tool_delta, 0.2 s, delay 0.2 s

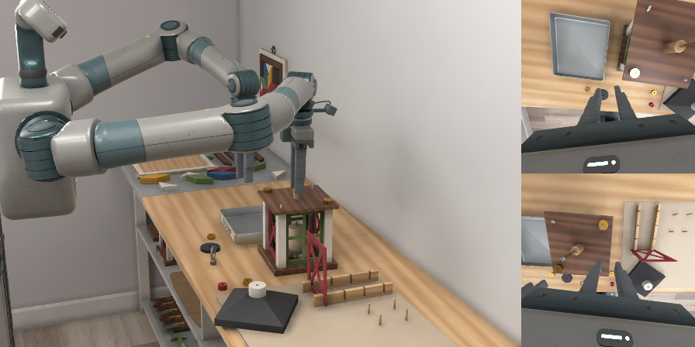R 89 673 1935, -2 100 0, 18 0 -98, 32. L -49 702 2107, 0 100 0, 52 0 -85, 31. Base. Camera 918, 0 31 95, 100 1 0

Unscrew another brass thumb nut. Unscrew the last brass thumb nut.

R586477522500501514500 L530564494500501528500 B500500500
